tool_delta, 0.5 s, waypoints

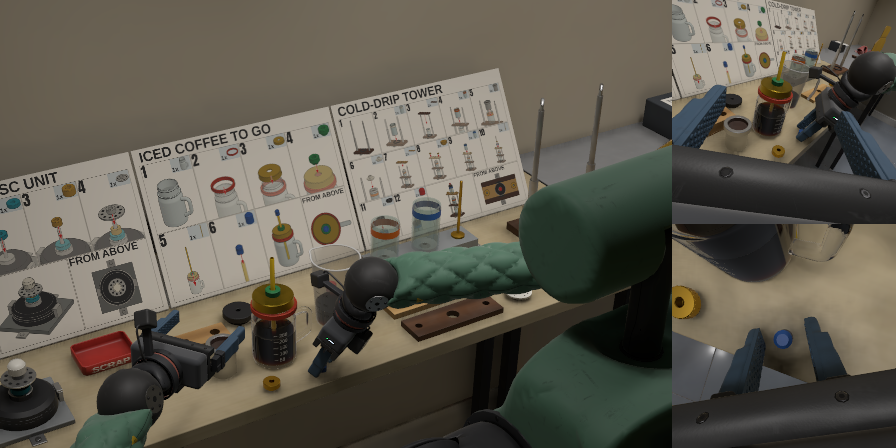R -17 1162 1554, -38 90 21, 48 0 88, 38. L -190 967 1377, 39 7 92, 92 0 -39, 100. Base. Camera 1979, 0 50 87, 100 -1 0

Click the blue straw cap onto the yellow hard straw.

R500500500500499500462 L500500500500500500500 B500500500
